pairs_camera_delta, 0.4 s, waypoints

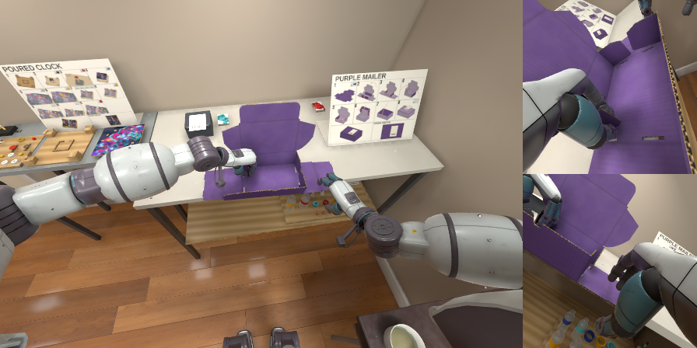R 239 80 731, -13 13 98, -20 -97 10, 69, tips 21 15 153, 30 109 154, 5 101 155. L -57 -6 806, 5 43 90, -84 51 -20, 0, tips 19 -49 152, 29 -66 155, 6 -68 155. Base. Head -4 53. Camera 1511, 0 -61 -80

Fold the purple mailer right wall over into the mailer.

R: position x=+31 y=+34 z=+8 rotation rx=+9.3 ry=-2.6 rz=+0.3 grip=+12 thumb thumb_x=+0 thumb_y=-8 thumb_z=+0 index index_x=+0 index_y=+7 index_z=+0 middle middle_x=+0 middle_y=+7 middle_z=+0 | L: position x=-1 y=+7 z=+8 rotation rx=-0.4 ry=+0.0 rz=+0.1 thumb thumb_x=+4 thumb_y=-12 thumb_z=-4 index index_x=+0 index_y=+11 index_z=-4 middle middle_x=+0 middle_y=+6 middle_z=-3 | base forward=+0 left=+0 turn_left=+0.0
